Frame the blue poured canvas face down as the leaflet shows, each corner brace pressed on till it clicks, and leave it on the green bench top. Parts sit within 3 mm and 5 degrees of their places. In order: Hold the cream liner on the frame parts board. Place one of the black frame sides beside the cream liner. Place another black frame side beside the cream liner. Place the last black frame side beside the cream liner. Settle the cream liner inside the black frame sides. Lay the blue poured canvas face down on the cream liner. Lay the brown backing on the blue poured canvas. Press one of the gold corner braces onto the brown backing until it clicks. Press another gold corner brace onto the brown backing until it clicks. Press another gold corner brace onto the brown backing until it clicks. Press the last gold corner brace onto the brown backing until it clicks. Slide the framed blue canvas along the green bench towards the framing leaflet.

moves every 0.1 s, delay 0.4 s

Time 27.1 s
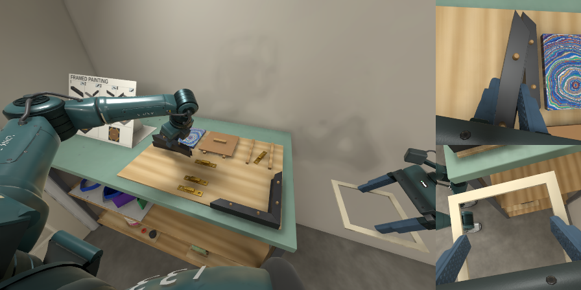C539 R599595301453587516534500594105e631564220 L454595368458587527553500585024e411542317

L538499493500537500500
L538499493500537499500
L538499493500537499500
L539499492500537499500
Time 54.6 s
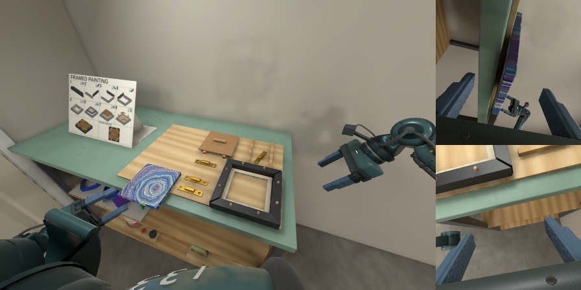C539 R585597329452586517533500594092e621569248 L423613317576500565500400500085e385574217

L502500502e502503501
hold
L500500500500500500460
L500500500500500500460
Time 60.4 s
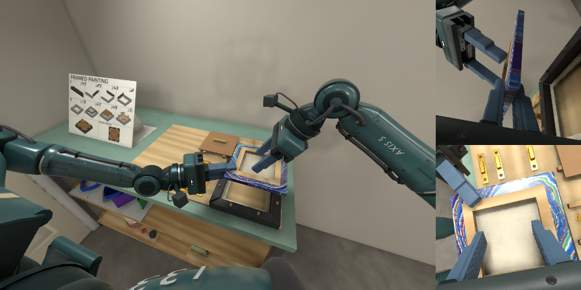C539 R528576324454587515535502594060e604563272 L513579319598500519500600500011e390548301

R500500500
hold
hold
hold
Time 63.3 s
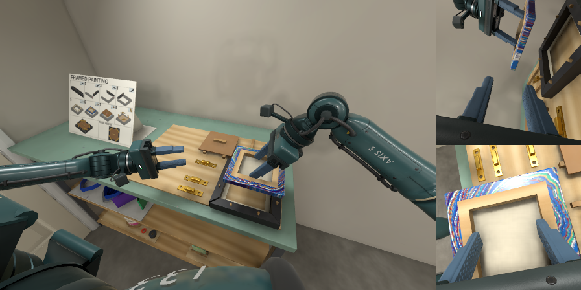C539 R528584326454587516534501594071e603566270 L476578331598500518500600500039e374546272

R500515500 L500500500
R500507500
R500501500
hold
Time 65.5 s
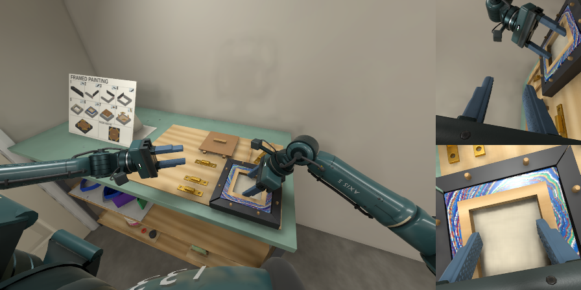C539 R526609329453587518534499594071e602578266 L476578331598500518500600500039e374546272

R500502500
hold
R500500500500500500500
hold
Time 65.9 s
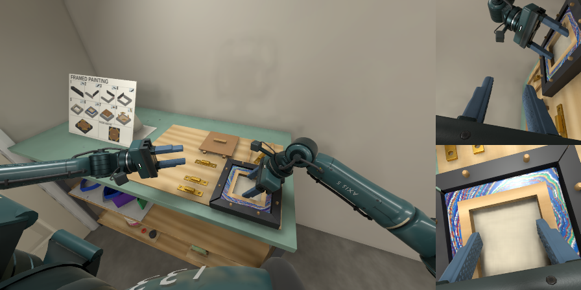C539 R526611329453587517534499594071e602579266 L476578331598500518500600500039e374546272

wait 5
L500500500501500500500
L501500499503501501500
L504500498506503503500
L506500498511506504500
L507501497516508505500
L509502496520510506500
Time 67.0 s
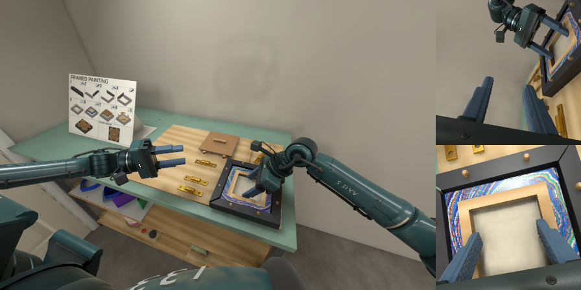C539 R526611329453587517534500594071e602579266 L476578331598500518500600500039e374546272

L511502495524512507500
L512504495527514508500
L513506495530516508500
L513508495533519508500
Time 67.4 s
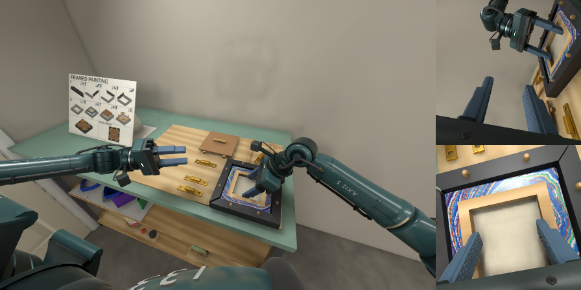C539 R526611329453587517534500594071e602579266 L478578330599503512496599513039e375546275

Re500500500 L513511496536521508500e512502523
L513512499539523508500e515504524
L512515502540524508500e517503525
L512515507541525507500e519505525
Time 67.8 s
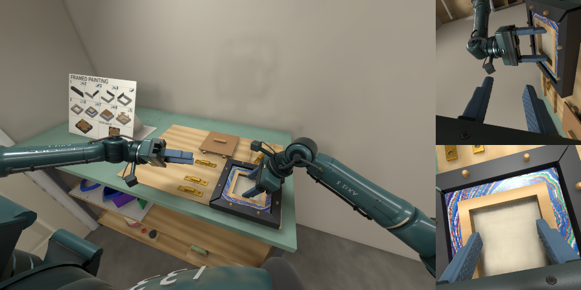C539 R526611329453587517534500594071e602579266 L482580328599512495492586550039e378545283

L512517511542527506500e521507526
L512517517543527506500e522508525
L513515523543527506500e525509525
L514513528542527507500e527512524
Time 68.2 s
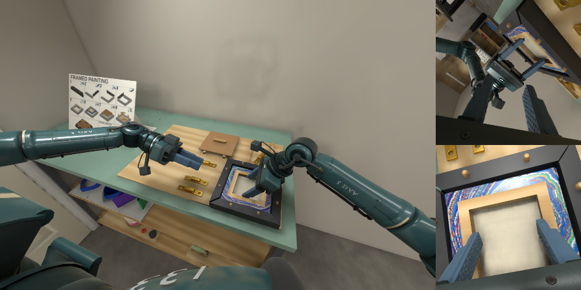C539 R526611329453587517534500594071e602579266 L488584327591533476508545589039e385546293

L514511533541526507500e527511522
L514508537539524507500e528513520
L515504540538523507500e529514518
L515501542536521508500e530515516
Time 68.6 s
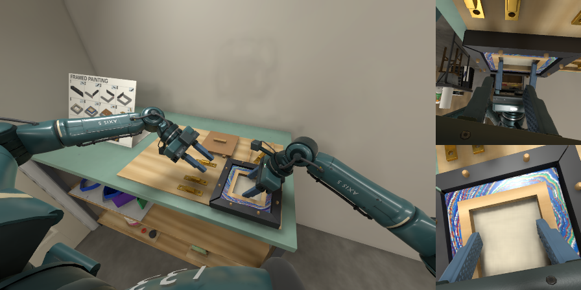C539 R526610329453587517534500594071e602578266 L493591333576559471544488589039e394549305

L514498543534519509500e530515514
L512496542531516509500e529517511
L510495540528513510500e528518508
L508494538525510510500e528516507
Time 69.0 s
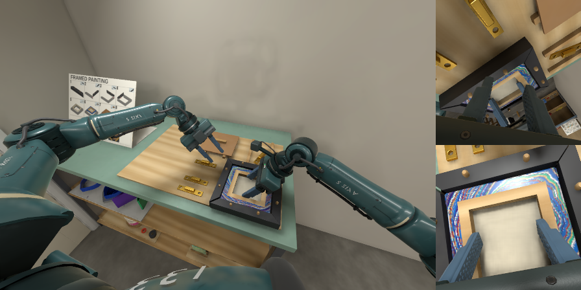C539 R526611329453587517534500594071e602579266 L500596351558581489578450539039e406556314

L505494535522508510500e527516505
L502495532519507511500e525515503
L499497528516505511500e524516501
L498497524513504510500e522515500
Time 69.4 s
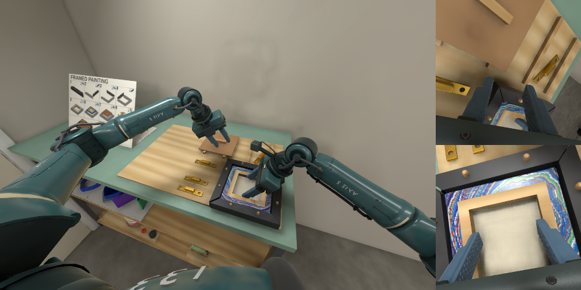C539 R526611329453587517534500594071e602579266 L506594369546588515589455493039e419563319

L496499520511502510500e520513499
L495501517509501510500e518511498
L495502513506501508500e515510498
L495502510505501507500e513509498
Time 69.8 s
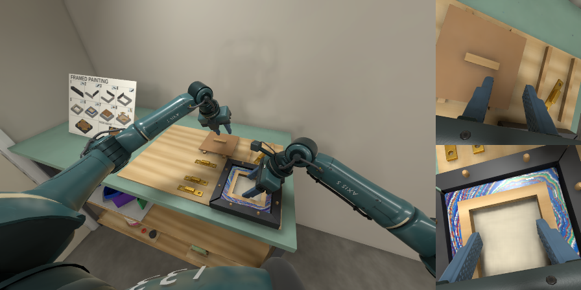C539 R526611329453587517534500594071e602579266 L507592383534587535593474473039e431570321

L495503507504500506500e510507498
L496502506502500505500e508505498
L497502503501500503500e506503499
L498501502501500502500e503502499
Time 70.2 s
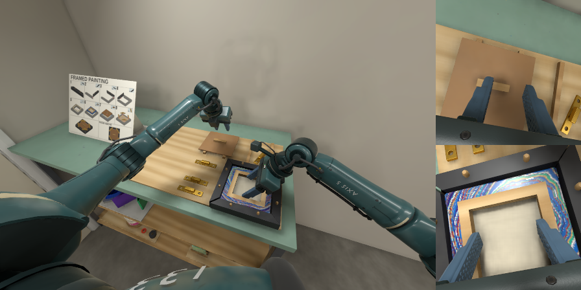C539 R526611329453587517534500594071e602579266 L505592390524586545594491467039e439574320

hold
hold
L500500500500500500540
L500500500500500500540
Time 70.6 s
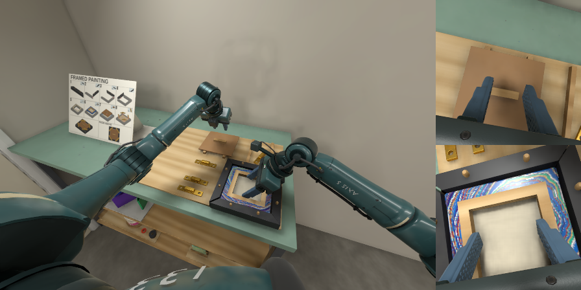C539 R526611329453587517534500594071e602579266 L503593393518586548594499467039e442577319

L500499500500500500536
hold
hold
hold
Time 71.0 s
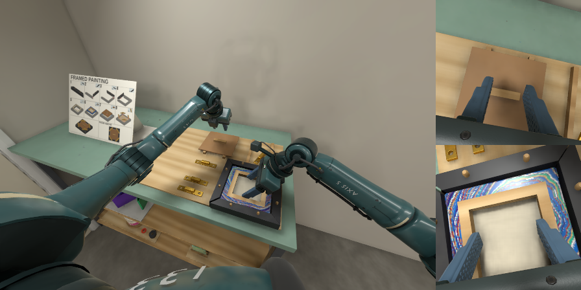C539 R526611329453587517534500594071e602579266 L503594393517586549594500467045e443577319

hold
hold
L500503500
L500515498
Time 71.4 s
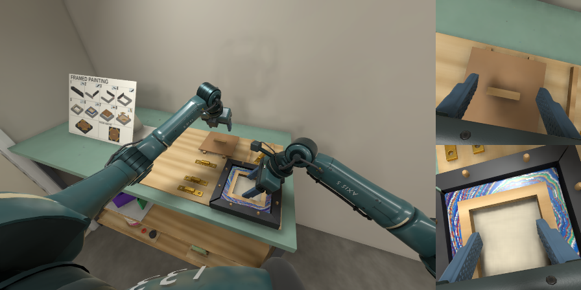C539 R526611329453587517534500594071e602579266 L503593393517586549594500467080e443577319

L499527497
L499530497
L499526499
L499521500
L499516500
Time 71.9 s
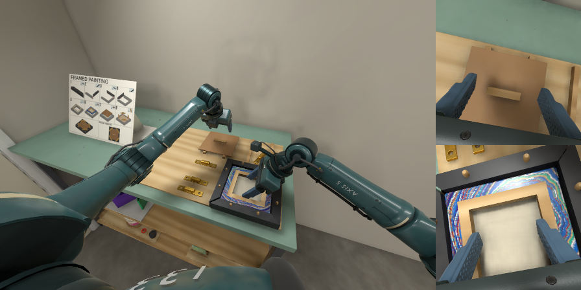C539 R526611329453587517534500594071e602579266 L503596393517586549594500467081e442578319

L500508500
L500502500
hold
R500500500501500500490 L500500499500500499469
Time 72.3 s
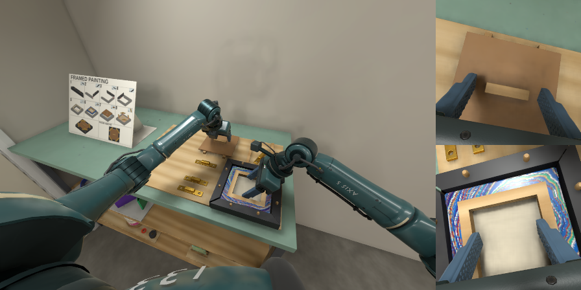C539 R526611329453587517534500594071e602579266 L502607392517586549594500467081e441583316

R500500500501500500490
R500500500500500500490 L500500500
hold
hold
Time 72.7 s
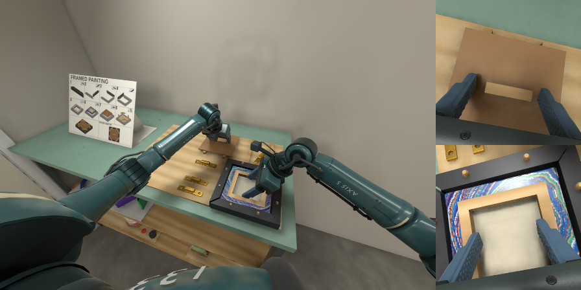C539 R526611329453587517534500594071e602579266 L502609392517586549594500467081e440584315

hold
R500497500 L500498500
R500485500 L500489500
R503472500 L501477498
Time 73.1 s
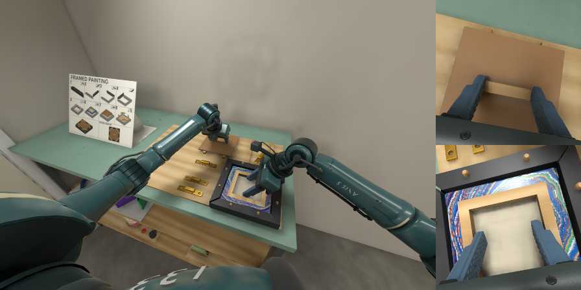C539 R526611329453587517534499594059e602579265 L502610392518586549594499467059e440584315

R512463500 L504468489
R525464500 L508467477
R540476501 L514479463e496497502
R551492501 L518492453e491497501
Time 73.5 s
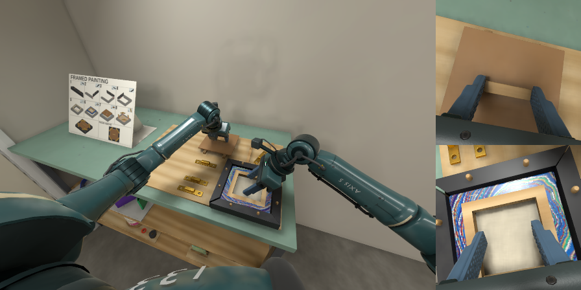C539 R526606329453587517534499594059e602578266 L502606392518586549594499467059e440583316

R556500501 L519499447499500501500e492497501
R557502501 L519500446e494493503
R556504501 L519502446499501500500e496488505
R555507501 L519504447e500487506
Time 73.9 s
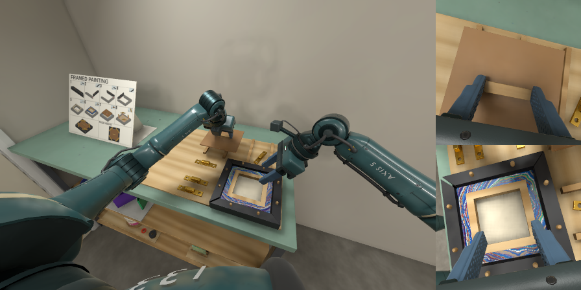C539 R540594329453587518534499594059e608571265 L507595380518585549594500467059e439581317

R552508501 L519507447e507489506
R546508501 L519508448498500500500e512488507
R538507501 L517508453e514485508
R528505501 L514507460e515485507
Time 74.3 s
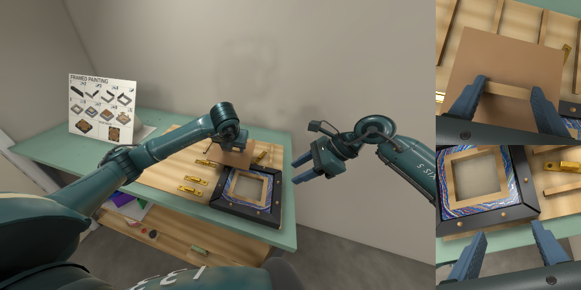C539 R564595330453586517534500594059e617569255 L515595357517585549594500467059e436578318

R515503500 L511506468e514487506
L508504477e511488505
L504502488
hold
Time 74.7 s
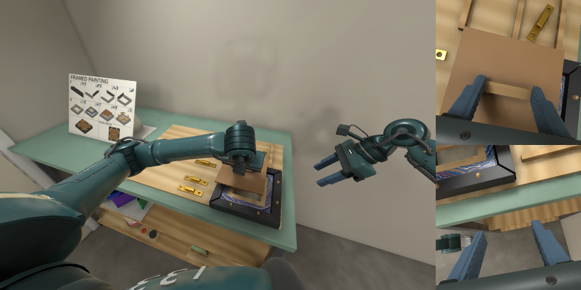C539 R583598330452586517533500594059e621568249 L523598336517586549594500467059e440572321

hold
hold
hold
L501502501
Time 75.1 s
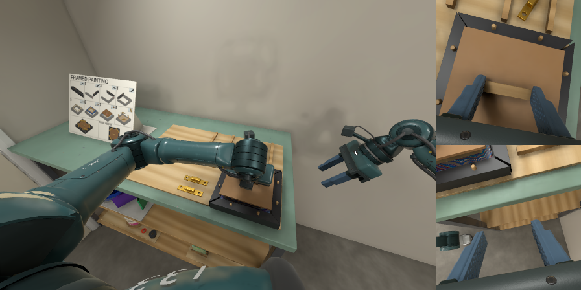C539 R585598330453586517534500594059e622568248 L526600328517586548594500467059e445568323

L502504502
L502505502
L502505502
L501505501
L501505500
L500505500
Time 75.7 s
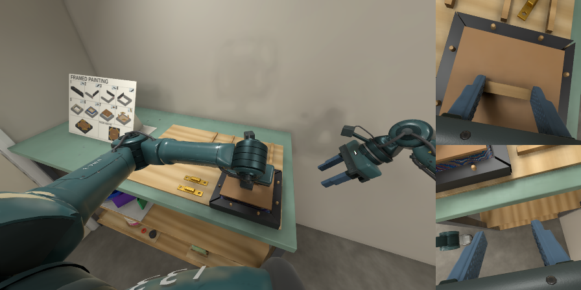C539 R585598330453586517534500594059e622568248 L526601329517586548594500467059e445568323

L500506500
L500506500
L500505500
L500504500
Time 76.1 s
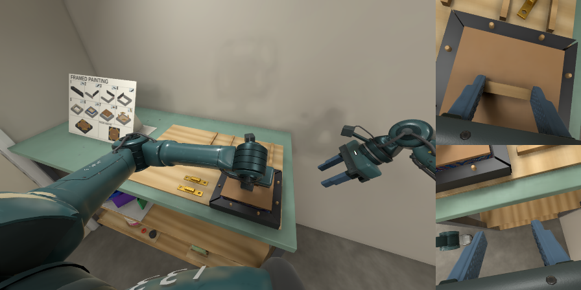C539 R585598330453586517534500594059e622568248 L527603329517586548594500467059e445569323

hold
hold
hold
L500501500500500500515
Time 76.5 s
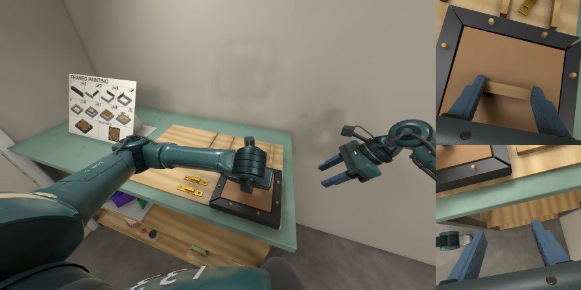C539 R585598330453586517534500594059e622568248 L527605329517586548594500467059e445570322

hold
hold
hold
L500495500
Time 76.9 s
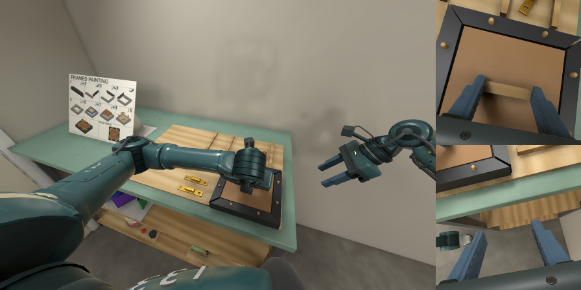C539 R585598330453586517534500594059e622568248 L527606329518585549594500467059e445571322

L500483500
L495473501500500500482
L481469504499500501500
L466474507
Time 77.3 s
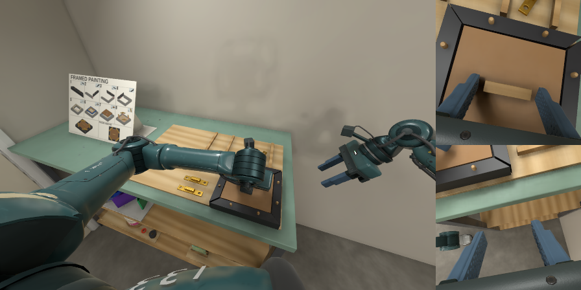C539 R585598330453586517534500594059e622568248 L527606329518585549594500467074e445571322

L455487510499500501500
L448498511498500501500
L446503511
L447505511498500501500
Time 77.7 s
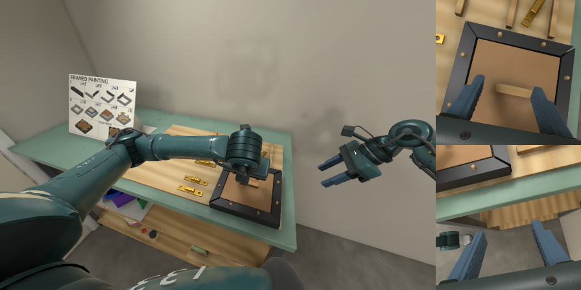C539 R585598330453586517534500594059e622568248 L521595330517586548594500467057e442566324

L452506510
L458507509499499501500
L466506507499499501500
L476504505
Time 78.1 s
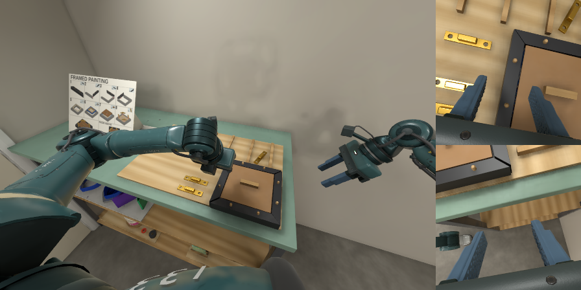C539 R585598330453586517534500594059e622568248 L502593334517587547594500467056e420563319

L489502502
hold
hold
L500514502
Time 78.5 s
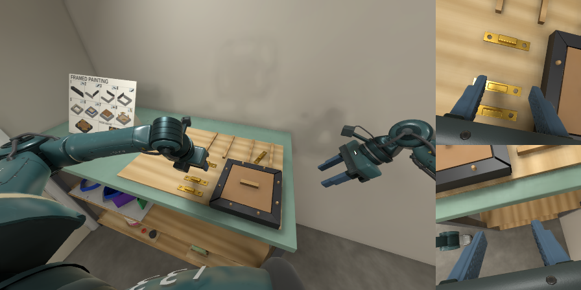C539 R585598330453586517534500594059e622568248 L482596338515588545594500467056e400560308

L500527504
L500531503499500500500
L501527501e499505498
L500522500
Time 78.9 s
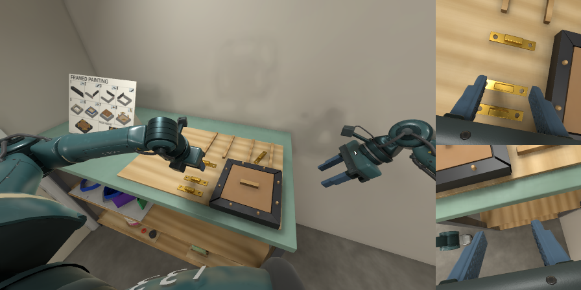C539 R585598330453586517534500594059e622568248 L480597339515588545594500467056e397559306

L500515500501500500469
L500509500
L500503500
hold
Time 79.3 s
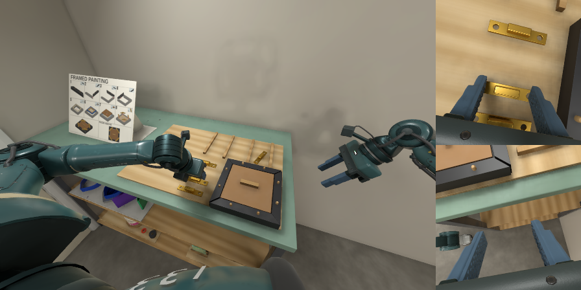C539 R585598330453586517534500594059e622568248 L480610340515589544594500467056e397563305

hold
hold
L500498500
L500490500
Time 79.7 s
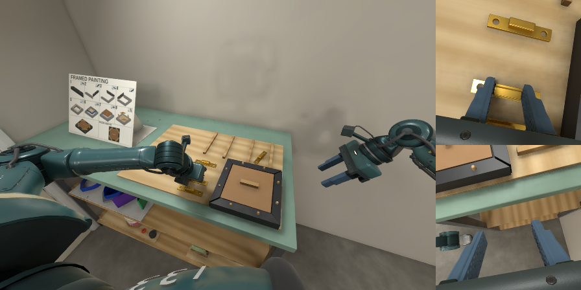C539 R585598330453586517534500594059e622568248 L480613340515588544594500467035e397564304

L501479500
L506467501499499500500
L515460502499496500500
L530471504500485500500
L543485506500473500500e570507539
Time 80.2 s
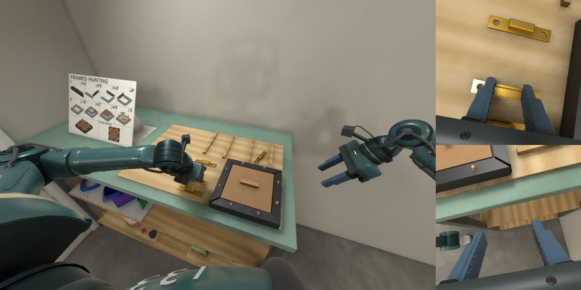C539 R585598330453586517534500594059e622568248 L480611340515588544594500467035e397563304

L550496507499468501500e580498537
L551500506500468501500e578485529
R500500500 L547502504501472500500e569482518
L540503503501477500500e557483509
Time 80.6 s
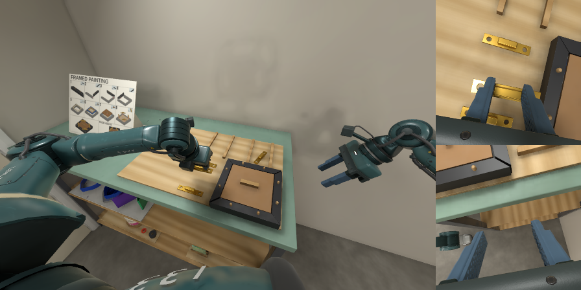C539 R585598330453586517534500594059e622568248 L487597341511589545597500477035e407562313

L531504502500482499500e545484504
L523503502500487499500e530484502
L512502501500493499500
L504500500
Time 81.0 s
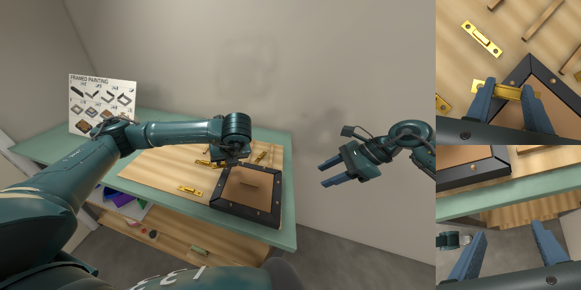C539 R585599330453586517534500594059e622568248 L506596343491588546598501518035e440558325

hold
hold
L496504508e495494501
L492508516e493491501
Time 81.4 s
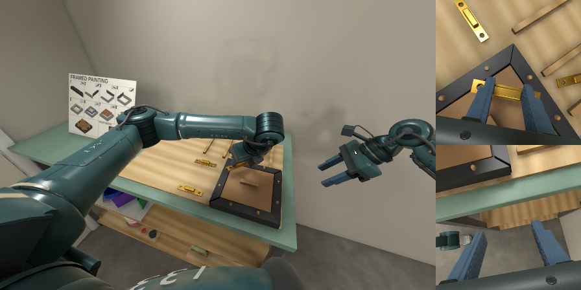C539 R585598330453586517534500594059e622568248 L518597344480588543591500542035e454552327

L492508517e491493501
L494509513e494501500
L497510507e497504500
L498511502e499504500
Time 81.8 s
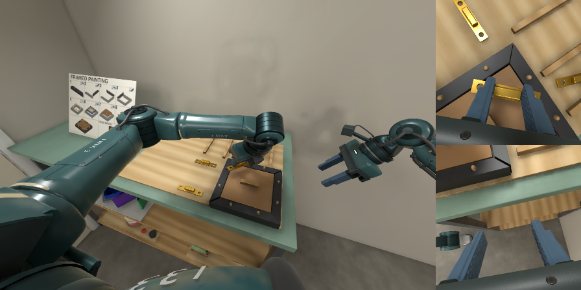C539 R585598330453586517534500594059e622568248 L518598345480588543591500542035e453551327

L499511500
L500510500
L500512500
L500513500499500500500
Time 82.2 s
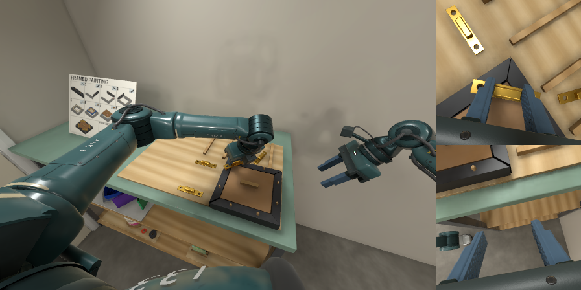C539 R585599330453586517534500594059e622568248 L515603351480588542591500542035e451551327

L500514500
R501501502500500500500
hold
R500501501
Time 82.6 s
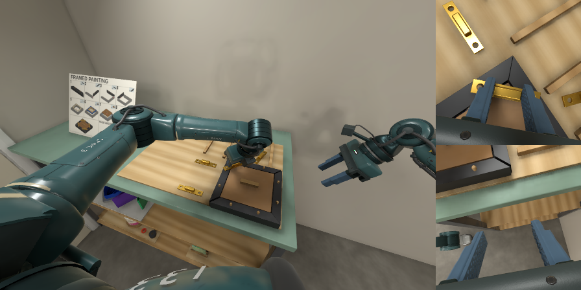C539 R585598330453586517534500594059e622568248 L515605351480588543591500542035e451552327

R500501501
L500512500
L500507500
L500502500498500500510
L500500500499500500505
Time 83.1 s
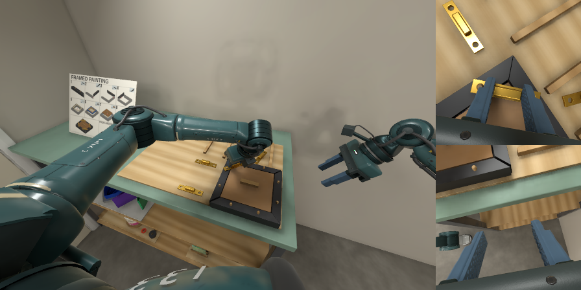C539 R585598330453586518534499594059e622568249 L515605351480588543591500542035e451552327

hold
hold
R499500502500500500497 L500498500
R492498510500502500500 L500486500
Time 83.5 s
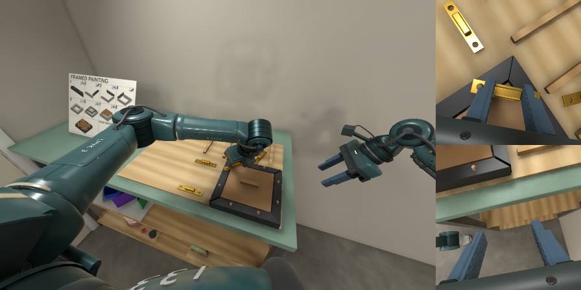C539 R585598330453586517534499594059e622568248 L515605351480588543591500542038e451552327

R482496519500504500500 L497474501
R473494528500507501500 L483470506
R468494535501509501500 L467473510
R464494538501509501500 L455484514
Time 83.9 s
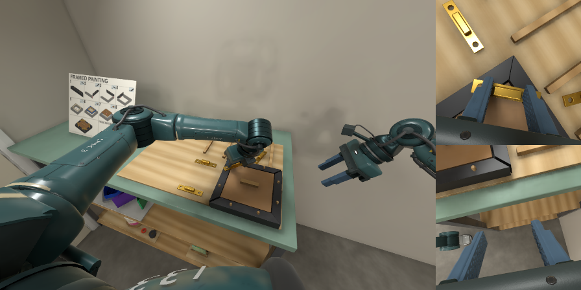C539 R585598330453586517534499594059e622567248 L515605351480588543591500543040e451551327

R463495539501509501500 L448495515
R463497540501510501500 L445501516
R464499540501510501500 L445503516
R466500537501509500500 L446505516
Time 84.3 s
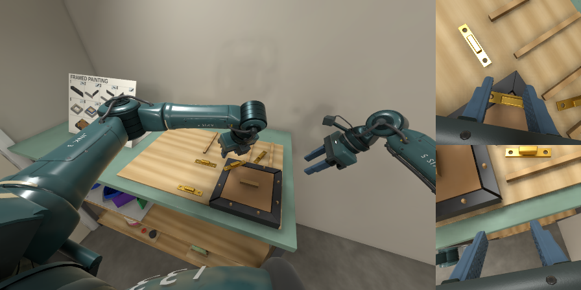C539 R576596340453586521541500591056e615567258 L510594353480588543591500542040e443546327

R469501534501508500500 L446507516e456498480
R476502527501507501500 L450508514
R482501520501505501500 L454508513
R491501511501503500500 L462507511
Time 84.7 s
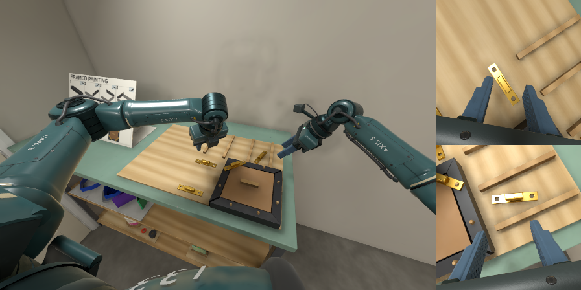C539 R560594357455585528553500585056e602565272 L488592359480588542591500542040e421546322

L471505509
L485503505
R500500500 L496501501
hold
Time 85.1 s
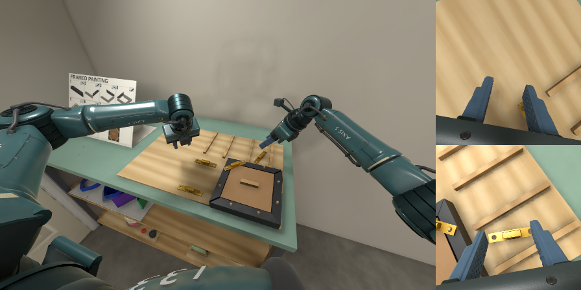C539 R547595371458584533563500578056e589562281 L462596366480588542591500542040e404546313

hold
R500514498 L500500500
R500527496499501500500
R500532496
R500527498
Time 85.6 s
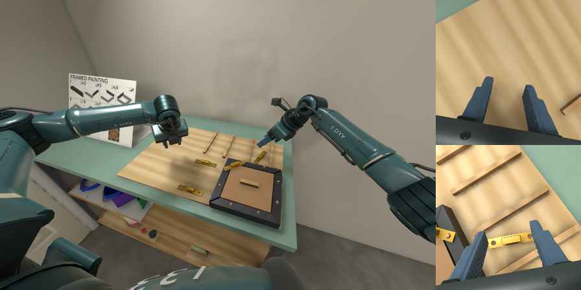C539 R546595372459584534563500577056e589562281 L455597368480589542591500542040e399546309

R500523499
R500517500
R500509500
hold
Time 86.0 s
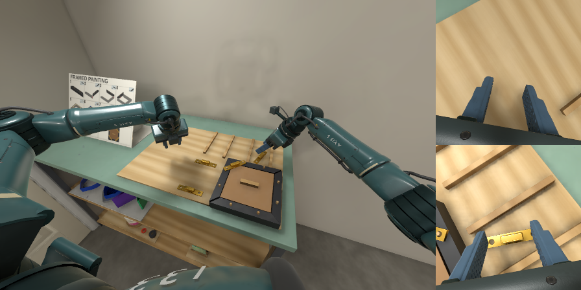C539 R546602371459585534564500577056e589566280 L455597368480588542591500543040e399546309

hold
R500500500500500500469
hold
hold
